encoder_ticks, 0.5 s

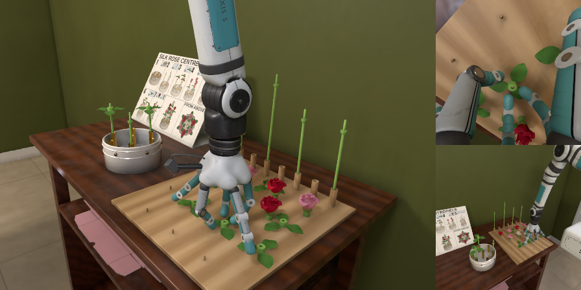R joints 9 63 104 -1 13 -8, 518 -71 36, 0 0 -100, 100 -1 0, 34, tips 0 -24 146, 110 -36 132, 15 21 146, -15 20 146, -113 -36 129. Torso joints 839. Base. Camera 135 -471 418, 63 69 -37, 75 -66 3
2148,2761,3231,2039,2201,1961,34,0,-24,146,110,-36,132,15,21,146,-15,20,146,-113,-36,129,839,0,0,2048

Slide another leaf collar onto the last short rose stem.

2150,2782,3216,2062,2194,1932,19,0,-16,146,113,-37,128,11,16,146,-10,13,146,-113,-36,129,839,0,0,2048
